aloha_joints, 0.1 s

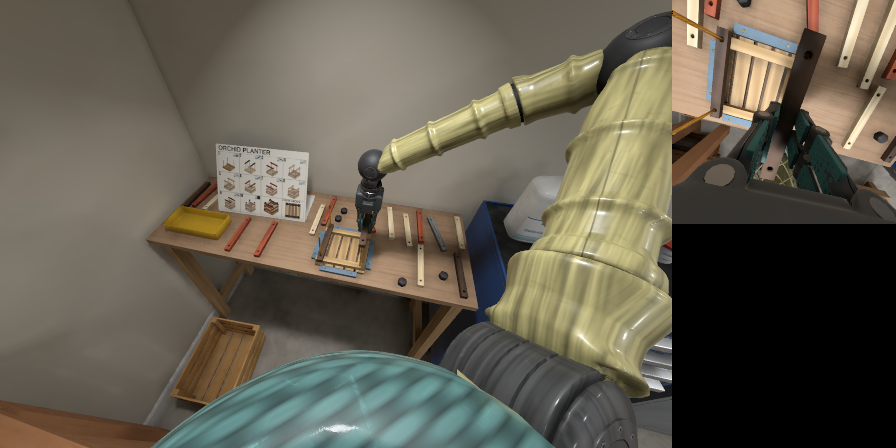R joints 140 56 17 122 101 54 -95, 591 -393 181, 0 0 -100, -65 -76 0, 21. Torso joints 792. Base. Head -27 46. Camera 122 -38 782, 62 -32 -72, -45 -89 0
[2.449, 0.973, 0.297, 2.122, 1.757, 0.942, -1.654, 0.19, 0.792, 0.000, 0.000, 0.000, -0.472, 0.803]

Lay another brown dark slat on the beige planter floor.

[2.424, 0.969, 0.296, 2.118, 1.739, 0.922, -1.645, 0.00, 0.792, 0.000, 0.000, 0.000, -0.471, 0.803]
